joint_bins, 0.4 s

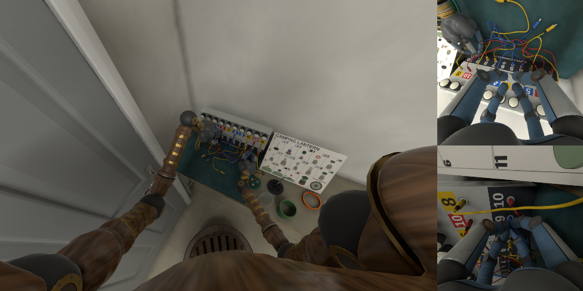R joints -27 -14 16 84 -100 -40 -21, 636 -351 65, 87 -47 -12, 26 66 -70, 0, tips 0 -8 177, 15 -1 178, 0 8 178, -11 0 176. L joints 5 25 -34 99 30 -92 -40, 684 -94 253, 22 -45 -87, -16 86 -49, 19, tips 0 20 179, 19 0 179, 0 -20 179, -20 0 179. Torso joints 549. Base. Head -10 54. Camera 107 -14 983, 57 -11 -81, -18 -98 0

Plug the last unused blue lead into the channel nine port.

128 128 128 128 128 128 128 41 128 109 136 152 128 140 129 157 140 108 128 139 128 128 128 128 128 128 128 25 128 128 128 128 128 128 128 128 128 128 128 128 128 128 128 128 128 128
